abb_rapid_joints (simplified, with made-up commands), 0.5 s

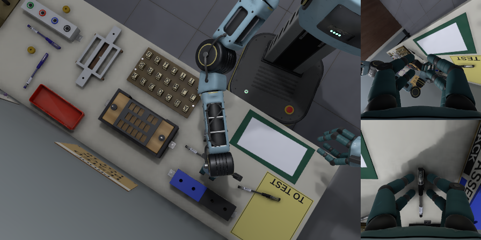R joints 53 22 -55 62 51 -90 38, 567 -184 16, 0 0 -100, 99 -14 0, 23, tips 19 -20 131, 19 20 131, -19 20 131, -19 -20 131. L joints 25 59 -35 125 96 -65 -90, 378 89 166, 0 -74 -67, 71 48 -52, 23, tips 19 20 131, 19 -20 131, -19 -20 131, -19 20 131. Torso joints 712. Base. Camera 594 -286 1186, -10 -5 -99, -40 91 -1
T_ROB_R: MoveAbsJ [53.3,21.8,-54.7,62.5,51.3,-89.7,37.9], v10, fine, tool0;
T_ROB_R: g_MoveTo 23.1;
T_ROB_R: Set_thumb [18.6,-19.7,131.1];
T_ROB_R: Set_index [18.6,19.6,131.0];
T_ROB_R: Set_middle [-18.6,19.6,131.0];
T_ROB_R: Set_ring [-18.6,-19.7,131.0];
T_ROB_L: MoveAbsJ [24.9,58.8,-35.0,125.5,95.7,-65.1,-90.4], v10, fine, tool0;
T_ROB_L: g_MoveTo 23.3;
T_ROB_L: Set_thumb [18.6,19.7,131.0];
T_ROB_L: Set_index [18.6,-19.8,130.9];
T_ROB_L: Set_middle [-18.6,-19.8,130.9];
T_ROB_L: Set_ring [-18.6,19.9,130.9];
Set_torso [712.4];
Set_base [0.0,0.0,0.0];

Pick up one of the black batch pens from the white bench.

T_ROB_R: MoveAbsJ [53.3,21.8,-54.7,62.5,51.3,-89.6,37.9], v10, fine, tool0;
T_ROB_R: g_MoveTo 8.8;
T_ROB_R: Set_thumb [18.6,-11.3,131.1];
T_ROB_R: Set_index [18.6,11.8,131.0];
T_ROB_R: Set_middle [-18.6,11.7,131.0];
T_ROB_R: Set_ring [-18.6,-11.9,131.1];
T_ROB_L: g_MoveTo 23.6;
T_ROB_L: Set_thumb [18.6,19.8,131.1];
T_ROB_L: Set_index [18.6,-20.1,131.0];
T_ROB_L: Set_middle [-18.6,-20.1,131.0];
T_ROB_L: Set_ring [-18.6,20.2,130.9];
